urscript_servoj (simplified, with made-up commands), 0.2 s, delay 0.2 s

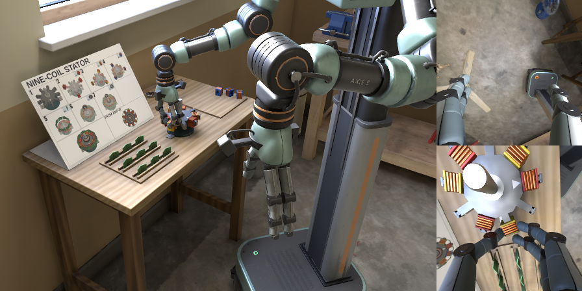R joints 15 2 61 2 -79 -122, 470 -248 72, -5 1 -100, -52 85 4, 16, tips 0 -17 145, 12 20 147, -12 12 144. L joints 18 55 85 54 -105 86, 464 547 375, 0 0 -100, 0 -100 0, 126, tips 0 75 145, 12 -74 147, -12 -74 147. Torso joints 945. Base. Camera 711 1052 835, -26 -80 -54, -96 29 4
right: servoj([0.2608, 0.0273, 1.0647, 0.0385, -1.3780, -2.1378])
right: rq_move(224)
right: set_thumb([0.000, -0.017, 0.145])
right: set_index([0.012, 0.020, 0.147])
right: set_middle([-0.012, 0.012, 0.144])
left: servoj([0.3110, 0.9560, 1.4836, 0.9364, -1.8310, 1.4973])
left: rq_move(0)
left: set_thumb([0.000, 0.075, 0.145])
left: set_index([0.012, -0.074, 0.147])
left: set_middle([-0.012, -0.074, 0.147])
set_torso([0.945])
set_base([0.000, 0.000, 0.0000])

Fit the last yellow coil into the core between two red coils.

right: rq_move(212)
right: set_thumb([0.000, -0.020, 0.145])
right: set_index([0.012, 0.024, 0.147])
right: set_middle([-0.012, 0.015, 0.144])
set_base([0.000, 0.000, 0.0004])
